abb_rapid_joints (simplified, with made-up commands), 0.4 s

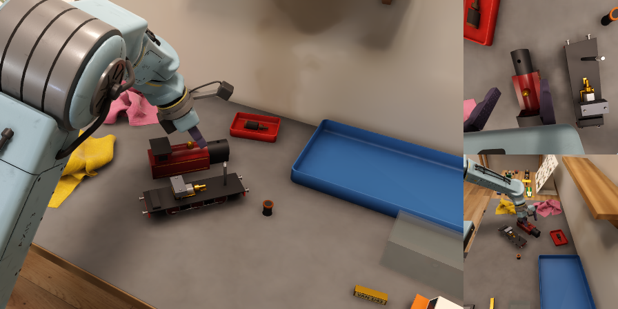R joints 27 31 45 101 -73 64 -108, 607 -17 85, 30 -30 -90, -70 -71 0, 70. Torso joints 356. Base. Camera 56 -373 563, 70 36 -62, 47 -88 2
MoveAbsJ [26.8,31.2,45.0,101.2,-73.1,63.7,-108.0], v10, fine, tool0;
g_MoveTo 70.0;
Set_torso [356.3];
Set_base [0.0,0.0,0.0];

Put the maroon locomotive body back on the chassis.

MoveAbsJ [26.5,31.6,44.7,101.6,-73.6,62.9,-107.1], v20, fine, tool0;
Set_base [0.0,0.1,0.0];
